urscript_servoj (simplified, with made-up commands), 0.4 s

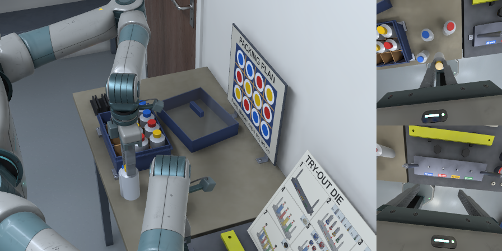R joints 113 66 -106 136 100 -86 69, 417 -316 216, 0 0 -100, 0 -100 0, 128. L joints 96 20 -91 131 -86 87 -67, 398 25 186, 0 0 -100, 5 -100 0, 25. Torso joints 766. Base. Camera 210 -1056 1228, 24 73 -64, 95 -30 1
right: servoj([1.9678, 1.1469, -1.8573, 2.3800, 1.7371, -1.5085, 1.2050])
right: rq_move(0)
left: servoj([1.6684, 0.3456, -1.5926, 2.2795, -1.4970, 1.5177, -1.1625])
left: rq_move(206)
set_torso([0.766])
set_base([0.000, 0.000, 0.0000])

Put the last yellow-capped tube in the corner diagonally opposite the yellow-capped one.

right: servoj([1.9670, 1.1444, -1.8577, 2.3807, 1.7360, -1.5075, 1.2081])
left: servoj([1.7548, 0.5373, -1.4991, 2.3476, -1.3437, 1.5760, -1.2769])
left: rq_move(213)
